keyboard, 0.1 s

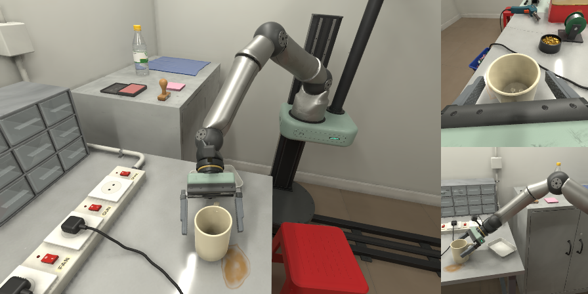R 11 414 313, 9 45 -89, -99 0 -10, 110. Camera 482, 4 55 84, 100 -7 0

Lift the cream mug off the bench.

> s1 x34
